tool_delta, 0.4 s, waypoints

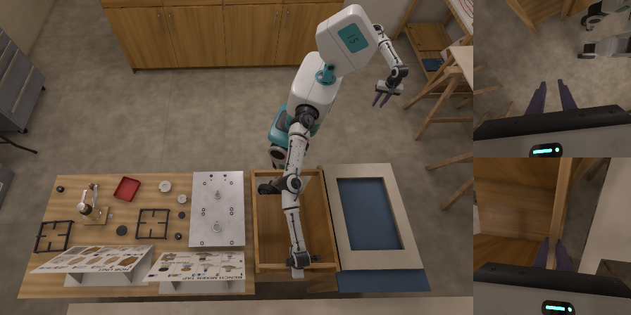R 243 1409 146, 0 100 0, 1 0 -100, 18. L 824 1282 1035, 0 100 -1, -96 0 28, 31. Base. Camera 2258, -1 88 47, 100 2 0

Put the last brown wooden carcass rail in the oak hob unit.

R501500463500500501513 L481417513505507459542 B500500500
